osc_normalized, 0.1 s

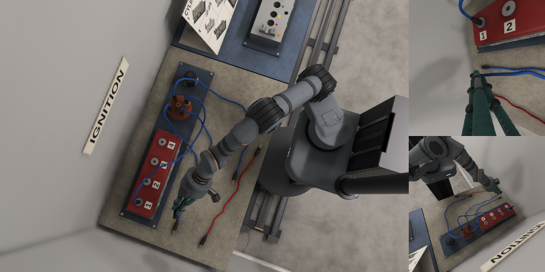R 487 435 1014, 25 67 -70, 56 -69 -46, 13. Base. Camera 385 346 2286, 7 -16 -98, -95 -32 -2

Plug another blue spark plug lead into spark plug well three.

[0.063, -0.060, 0.070, -0.090, -0.128, 0.071, 0.99, 0.000, 0.000, 0.000]
